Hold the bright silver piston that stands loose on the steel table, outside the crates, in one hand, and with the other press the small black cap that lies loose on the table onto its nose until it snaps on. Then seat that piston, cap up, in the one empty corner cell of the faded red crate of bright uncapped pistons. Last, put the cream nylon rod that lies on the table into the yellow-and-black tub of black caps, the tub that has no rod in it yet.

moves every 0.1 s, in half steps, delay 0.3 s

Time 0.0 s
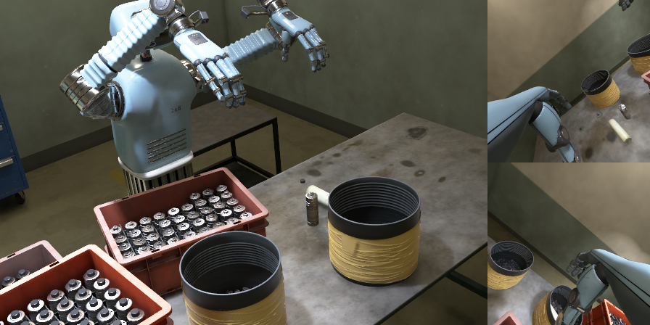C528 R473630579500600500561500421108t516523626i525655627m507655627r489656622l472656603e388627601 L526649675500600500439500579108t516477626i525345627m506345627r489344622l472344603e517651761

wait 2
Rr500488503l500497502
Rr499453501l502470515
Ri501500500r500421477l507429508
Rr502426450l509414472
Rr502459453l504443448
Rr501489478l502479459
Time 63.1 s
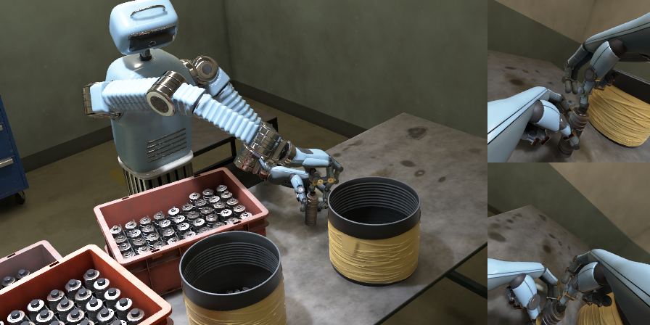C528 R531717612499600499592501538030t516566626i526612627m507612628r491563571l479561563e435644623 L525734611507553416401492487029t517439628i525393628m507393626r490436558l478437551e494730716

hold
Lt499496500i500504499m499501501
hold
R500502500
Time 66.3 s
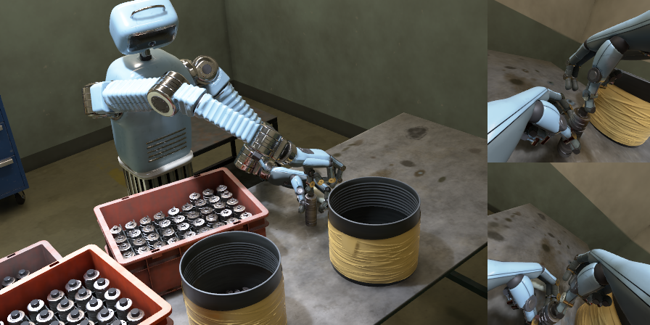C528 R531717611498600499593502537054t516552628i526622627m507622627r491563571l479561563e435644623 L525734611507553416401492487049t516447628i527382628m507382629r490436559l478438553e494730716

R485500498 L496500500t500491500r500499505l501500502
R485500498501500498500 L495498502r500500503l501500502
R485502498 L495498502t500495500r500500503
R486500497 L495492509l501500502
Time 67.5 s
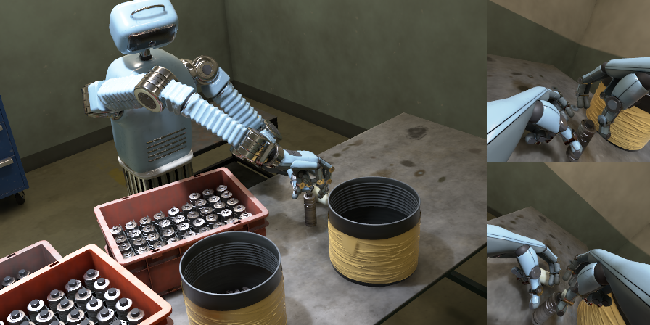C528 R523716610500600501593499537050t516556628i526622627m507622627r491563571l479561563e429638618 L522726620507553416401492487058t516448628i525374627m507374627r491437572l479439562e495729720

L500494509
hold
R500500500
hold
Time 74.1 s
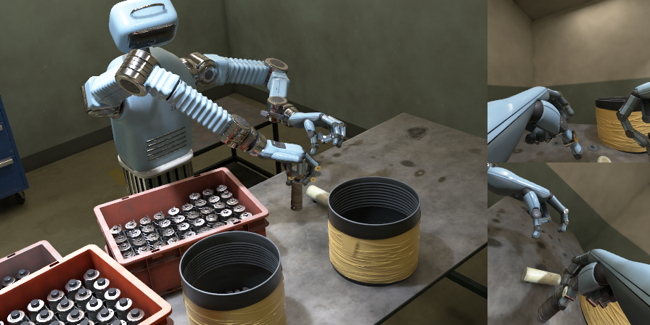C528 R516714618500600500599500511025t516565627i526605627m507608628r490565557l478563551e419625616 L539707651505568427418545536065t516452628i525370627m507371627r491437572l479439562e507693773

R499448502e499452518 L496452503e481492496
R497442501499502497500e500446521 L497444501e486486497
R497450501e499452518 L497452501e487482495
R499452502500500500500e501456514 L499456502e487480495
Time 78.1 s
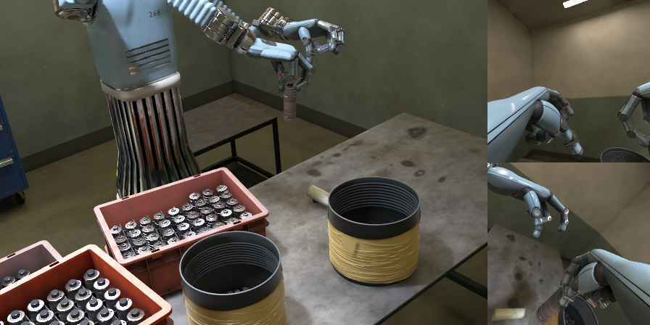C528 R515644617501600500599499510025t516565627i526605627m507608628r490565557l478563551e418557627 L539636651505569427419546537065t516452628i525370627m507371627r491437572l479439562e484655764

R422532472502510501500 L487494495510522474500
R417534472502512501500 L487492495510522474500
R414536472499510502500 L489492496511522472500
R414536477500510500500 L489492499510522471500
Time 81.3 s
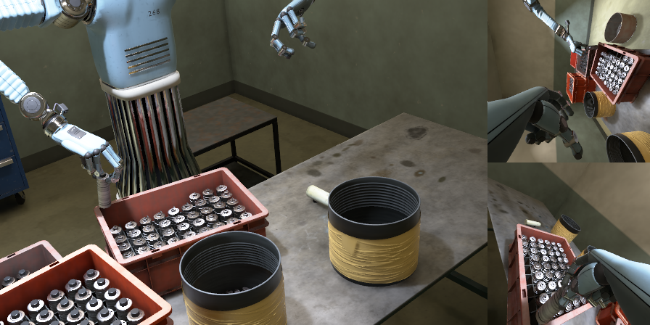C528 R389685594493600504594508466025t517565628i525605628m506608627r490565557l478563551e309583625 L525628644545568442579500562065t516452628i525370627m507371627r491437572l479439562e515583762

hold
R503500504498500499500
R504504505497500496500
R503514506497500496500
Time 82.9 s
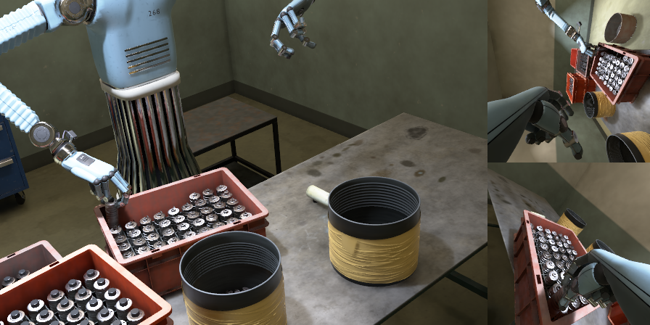C528 R390706594494600502594506466025t515565628i525605628m507608627r490565557l478563551e309604625 L525628644545568442579500562065t516452628i525370627m507371627r491437572l479439562e515583762

R499530502
R499526502t502514497i499491498
R499520502
R499514502
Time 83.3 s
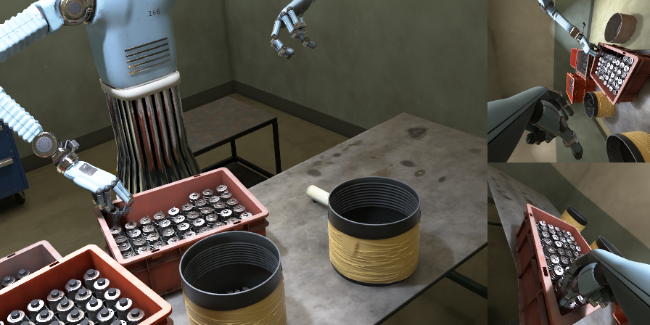C528 R390713595494600502594506466025t515565628i525605628m507608627r490565557l478563551e310611625 L525628644545568442579500562065t516452628i525370627m507371627r491437572l479439562e515583762

R499508502
R500502500
hold
hold
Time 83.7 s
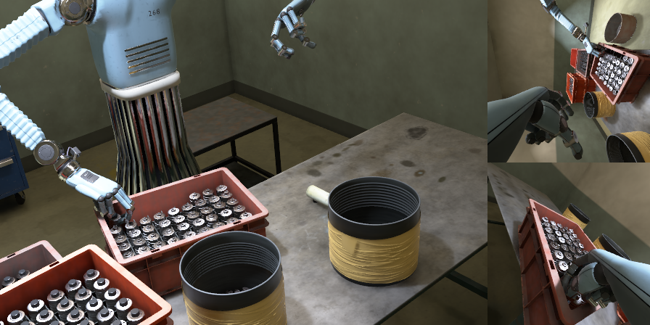C528 R390718595494600502594506466025t516565627i525605628m508608627r490565557l478563551e311615626 L525628644545568442579500562065t516452628i525370627m507371627r491437572l479439562e515583762

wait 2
R500498500t501511498i499493498m499491497
Rt500504499i500498499m500497499
R502498501t500499499i500501500m500501500
Rt500497500i500503500m500503500
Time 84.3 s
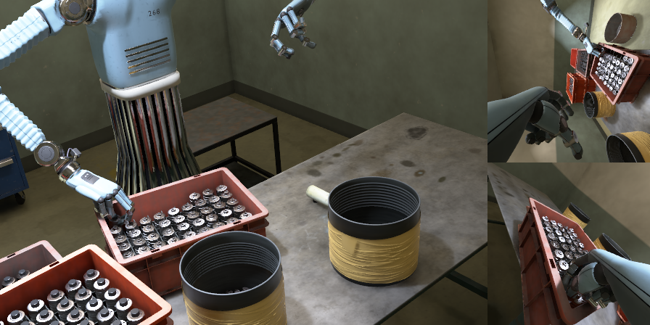C528 R390719594494600502594506466025t516565627i525605628m508608628r490565557l478563551e311616626 L525628644545568442579500562065t516452628i525370627m507371627r491437572l479439562e515583762

R499498502500500500500t500493500i500511500m500509500r500499502l500499502
Rt500493501i500511500m500508500r500500502l500501504
Rr500499508l501499507
Rr500499506l501499504
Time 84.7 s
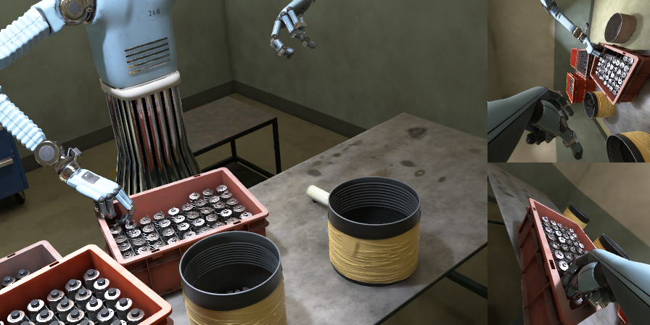C528 R390718595494600502594506466029t516563627i525607628m507610627r490565558l478563551e311616626 L525628644545568442579500562065t516452628i525370627m507371627r491437572l479439562e515583762

Rt500501500r500497506l502498505
R500500500t500502500r500498505l502499504
R503500499i501500500m499500500
R503498499t500502500r500500503l501500502
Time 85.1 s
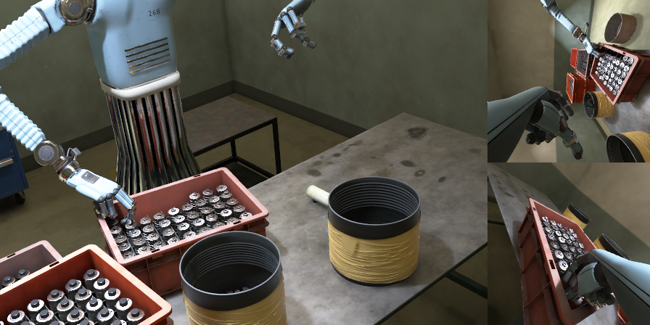C528 R390718595495600502594506466042t516558628i525617628m507616627r490563565l478561558e311616626 L525628644545568442579500562065t516452628i525370627m507371627r491437572l479439562e515583762

R503494499t500503500r500501503l501501502
R503480499t500503499
R503464499t500503499r500501502
R502452501t500501500
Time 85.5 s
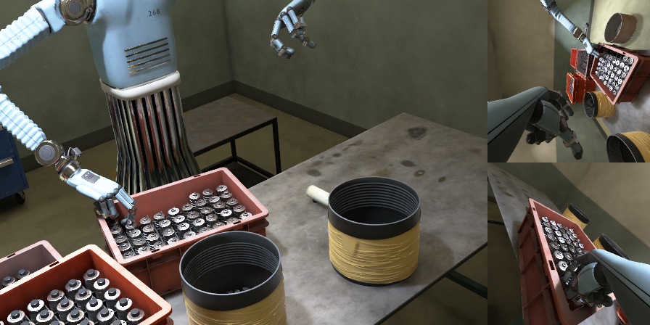C528 R390718594494600502594506466041t516559628i526617628m507617627r491562569l479560562e311616626 L525628644545568442579500562065t516452628i525370627m507371627r491437572l479439562e515583762

R503446499t500499500
R505442496
R510436490
R519426483
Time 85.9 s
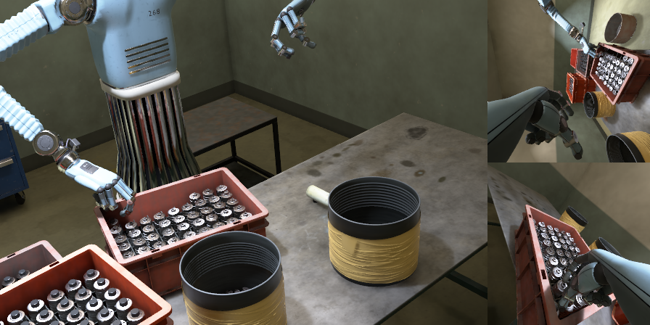C528 R391709594494600502594506466038t516562627i526617628m506617627r491563572l479561563e310610625 L525628644545568442579500562065t516452628i525370627m507371627r491437572l479439562e515583762

R525422475499502497500
R538432466494508490500
R548446460491512483500
R554458453488514477500e488564516
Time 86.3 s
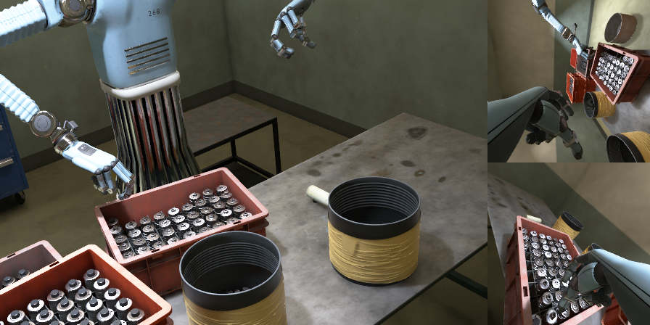C528 R394694591495600501594505466039t516562627i526617628m506617627r491563572l479561563e310597623 L525628644545568442579500562065t516452628i525370627m507371627r491437572l479439562e515583761

R560464447487516474500e489594524
R558468446485518473500e498612529
R558468446485518473500e511616529
R558468446485518473500e525616528
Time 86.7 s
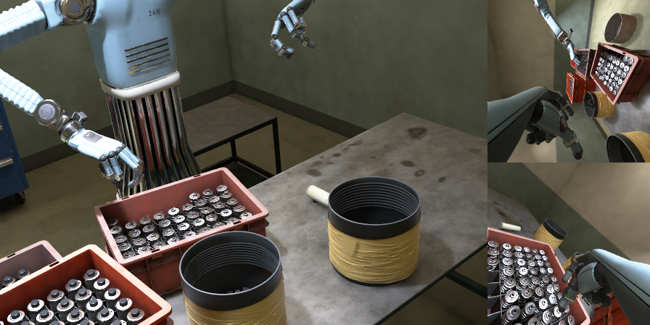C528 R406683581508600494590490458039t516562627i526617628m506617627r491563572l479561563e310600624 L525628644545568442579500562065t516452628i525370627m507371627r491437572l479439562e515583762

R556470449485518473500
R549476459487516479500
R536484470490512485500
R518492485494506490500
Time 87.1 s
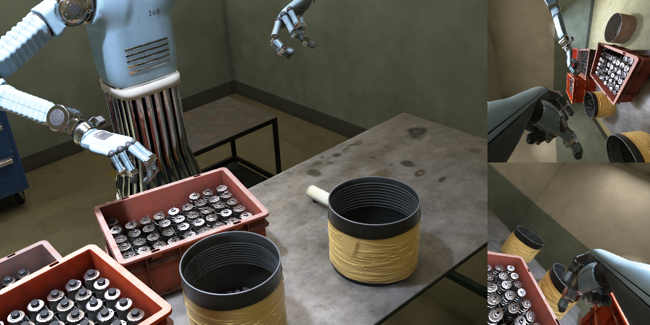C528 R420675569526595483580469449039t516562627i526617628m506617627r491563572l479561563e312623629 L525628644545568442579500562065t516452628i525370627m507371627r491437572l479439562e515583761

hold
hold
hold
R502500501
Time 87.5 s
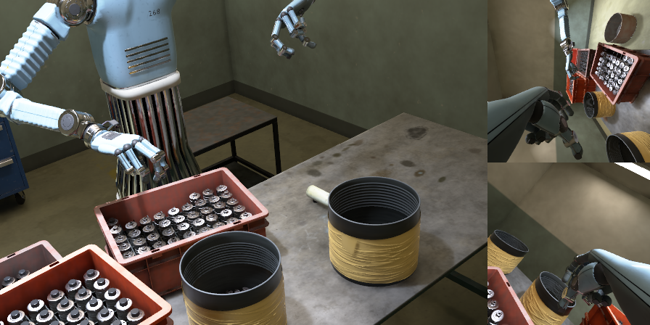C528 R427672563534591476573458445039t516562627i526617628m506617627r491563572l479561563e319637632 L525628644545568442579500562065t516452628i525370627m507371627r491437572l479439562e515583762

R502498501
Re503510504 L500502500
L498506499
Re498506499 L498510499e501512498
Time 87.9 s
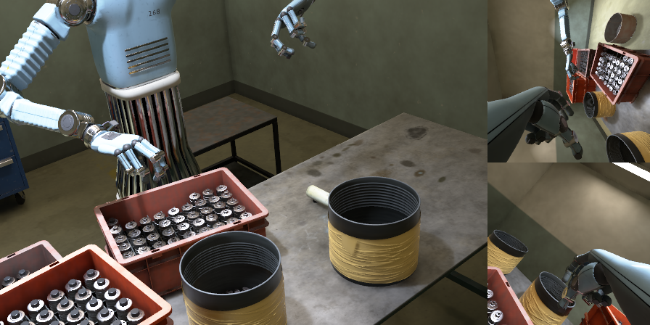C528 R427672563534591475572458445039t516562627i526617628m506617627r491563572l479561563e319638632 L525628644545568442579500562065t516452628i525370627m507371627r491437572l479439562e515583762

Re497506496 L500512500e500516500
Re496508495 L500514500e500518500
Re496508495 L500514500e500518500
R500498500e496508495 L499516502e500520500
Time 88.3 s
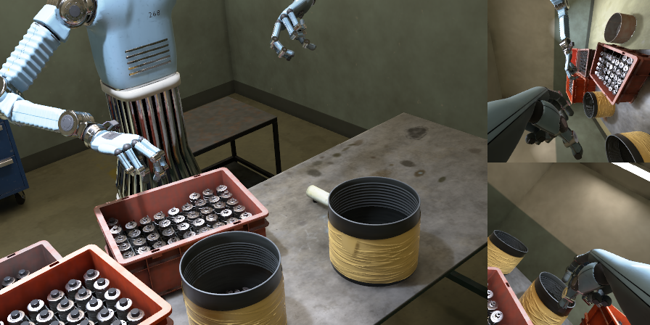C528 R427672564534591475573458445039t516562627i526617628m506617627r491563572l479561563e319639633 L525630644545568442579500562065t516452628i525370627m507371627r491437572l479439562e515585761

Re497508494 L499520502e500522500
Re495510493 L500524500e500524500
Re495512493 L500524500e501526498
Re495512493 L500526500e500528500
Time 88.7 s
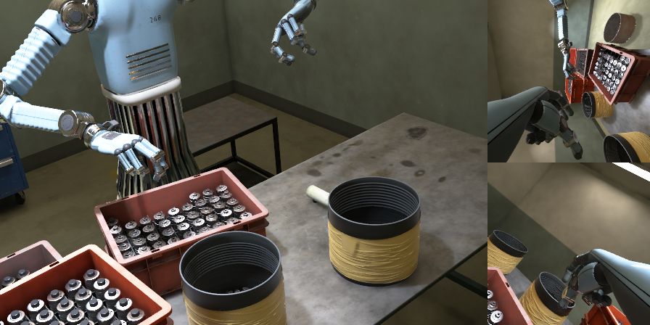C528 R427672563534591475572458445039t516562627i526617628m506617627r491563572l479561563e318641632 L525634644545568442579500562065t516452628i525370627m507371627r491437572l479439562e515589762

Re494512490 L500528500e500530500
Re494514490 L499532502e500534500
R500498500e494514490 L499534502e500534500
Re494514490 L500534500e501536498
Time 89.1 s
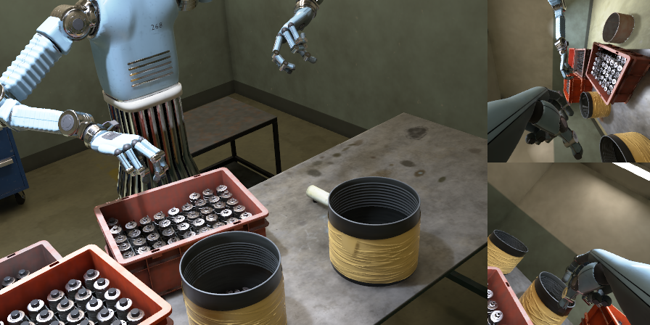C528 R427672563534591475572458445039t516562627i526617628m506617627r491563572l479561563e317644630 L525639644545568442579500562065t516452628i525370627m507371627r491437572l479439562e515595762

Re494514490 L500536500e501538498
Re495512488 L500538500e501538498
Re495512488 L500538500e500538500
Re495512488 L500540500e502540501
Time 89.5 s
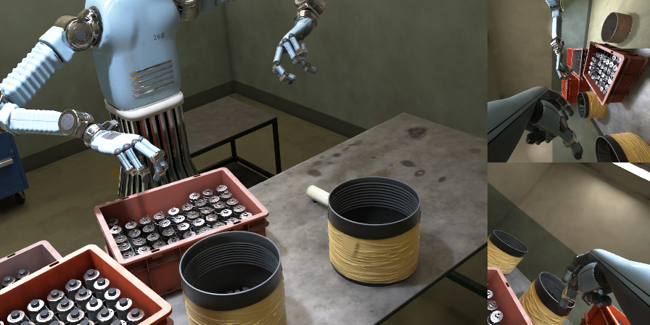C528 R427672563534591475572458445039t516562627i526617628m506617627r491563572l479561563e316647628 L525647644545568442579500562065t516452628i525370627m507371627r491437572l479439562e515602762

Re495512488 L500542500e503540499
Re495512488 L500544500e503542499
Re495510488 L499544502e503542499
R500498500e495510488 L499544502e503542499
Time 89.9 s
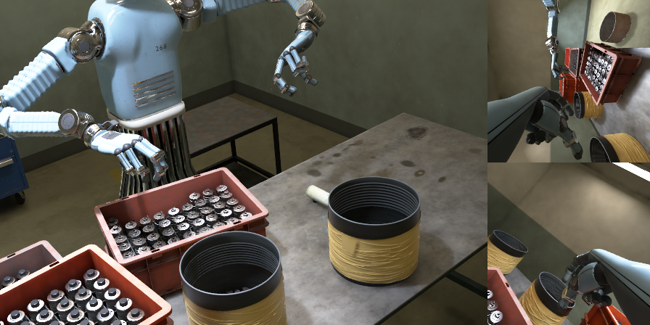C528 R427672564534591475572458445039t516562627i526617628m506617627r491563572l479561563e315650626 L525656644545568442579500562065t516452628i525370627m507371627r491437572l479439562e515611762

Re497510489 L500544500e503542499
Re496508491 L500546500e503542499
Re496506491 L500542500e503538499
Re496506491 L500542500e503540499
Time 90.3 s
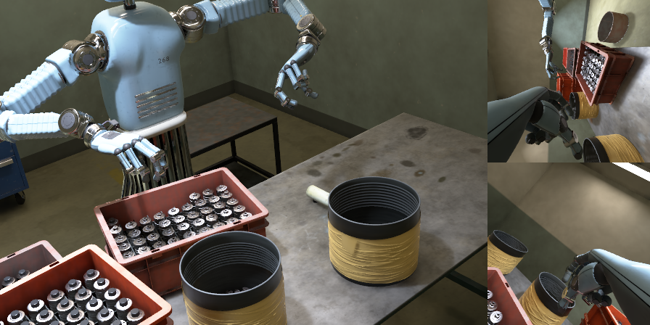C528 R427672563534591475572458445039t516562627i526617628m506617627r491563572l479561563e314652623 L525666644545568442579500562065t516452628i525370627m507371627r491437572l479439562e516620762

Re498506492 L500542500e503542499
Re497506494 L500540500e503538499
R499498502e498504495 L499540502e503536499
Re497502496 L499538502e503534499
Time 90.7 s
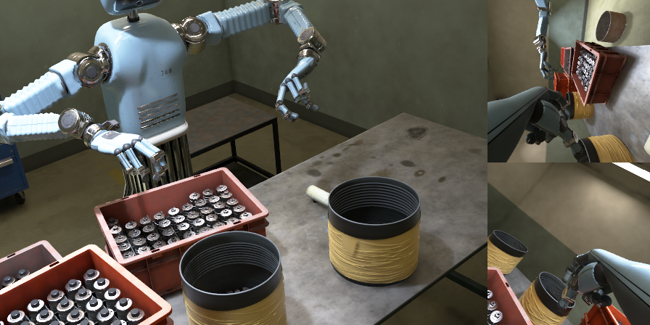C528 R427672563534591475572458445039t516562627i526617628m506617627r491563572l479561563e313654621 L525676644545568442579500562065t516452628i525370627m507371627r491437572l479439562e516629762

Re499502497 L500530500e501528498
Re499504497 L500530500e501528498
Re499504497 L500540500e501534498
Re501502498 L500544500e501538498
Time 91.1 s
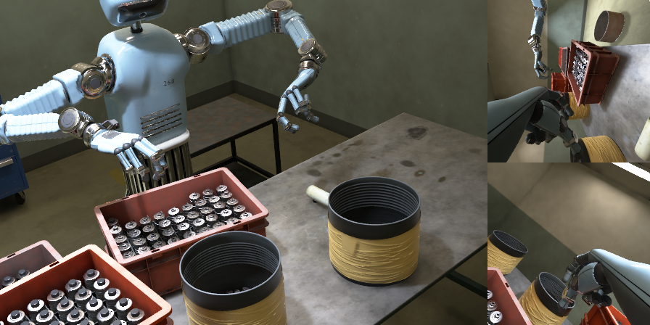C528 R427671564534591475572458445039t516562627i526617628m506617627r491563572l479561563e313655620 L525684644545568442579500562065t516452628i525370627m507371627r491437572l479439562e517637762

Re501504498 L500542500e500538500
Re503510499 L499540502e502540501
Re503516499 L500540500e503536499
Re504520497 L500540500502500501500e502532497
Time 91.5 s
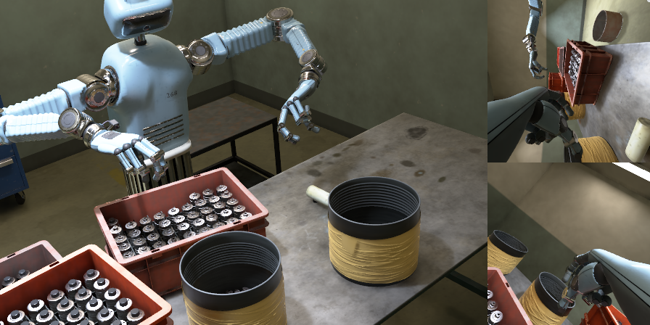C528 R427672564534591475573458445039t516562627i526617628m506617627r491563572l479561563e312655619 L525693644545568442579500562065t516452628i525370627m507371627r491437572l479439562e517645761

Re505530496 L500538500e501532498
R500502500e507538492 L500536500e501532498
Re507538492 L499534502e500528500
Re508536491 L499532502e500526500
